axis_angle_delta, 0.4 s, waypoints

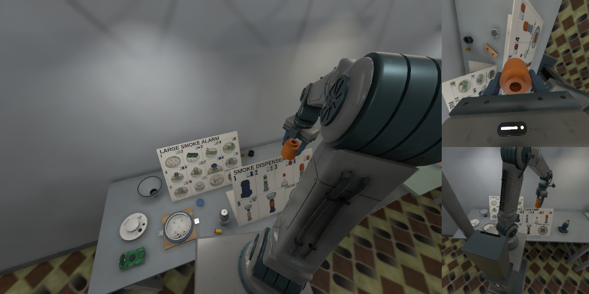R 418 -183 351, 1 0 -100, -88 -47 -1, 58. Base. Camera 4 143 805, 70 -6 -72, -9 -100 0

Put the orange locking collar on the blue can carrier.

position: 1.1 -15.1 -1.9; rotation: -0.09 -0.04 1.00 7.1; gripper: 4.8
base: 0.0 0.0 0.0
